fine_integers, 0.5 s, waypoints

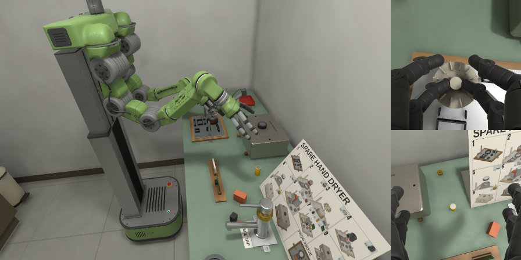R 621 -373 316, 69 -15 -71, -21 -98 0, 126, tips 18 -74 147, 18 74 147, -18 74 147, -18 -74 147. L 542 127 119, 64 6 -76, 9 -100 0, 30, tips 19 23 147, 18 -23 146, -18 -14 147, -18 14 147. Base. Camera 379 -1069 807, 2 82 -58, 99 -8 -8
62113,-37275,31647,28156,-3000,11629,12610,1842,-7387,14666,1842,7371,14671,-1842,7369,14672,-1842,-7369,14672,54177,12744,11908,-29165,-1223,-10663,2961,1883,2286,14662,1842,-2275,14644,-1842,-1381,14739,-1842,1424,14738,0,0,0

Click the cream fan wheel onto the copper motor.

62122,-37231,31658,28182,-2990,11580,12610,1842,-7381,14668,1842,7362,14674,-1842,7362,14674,-1842,-7362,14674,53963,12741,11230,-29166,-1225,-10660,2943,1882,2360,14632,1842,-2367,14628,-1842,576,13869,-1842,-560,13854,-35,-7,1
